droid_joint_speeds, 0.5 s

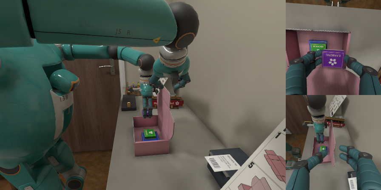R joints 95 76 -83 83 148 -59 11, 549 -203 299, 16 75 -64, 98 -7 16, 30, tips 0 -24 146, 12 23 147, -12 23 146. L joints 95 26 -80 73 91 -84 -24, 496 -9 113, -2 1 -100, -1 100 1, 50, tips 0 33 145, 12 -34 147, -12 -34 146. Torso joints 482. Base. Camera 430 -646 425, 8 94 -33, 100 -9 -2

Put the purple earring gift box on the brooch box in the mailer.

[-0.03, -0.01, 0.05, -0.02, -0.01, 0.03, 0.08, 0.76, 0.000, 0.000, 0.000, 0.000, 0.000, 0.000, 0.000, 0.000, 0.000, -0.11, -0.45, -0.06, -0.58, -0.11, 0.14, -0.15, 0.72, 0.000, 0.000, 0.000, 0.000, 0.000, 0.000, 0.000, 0.000, 0.000, 0.001, 0.000, 0.000, 0.000]
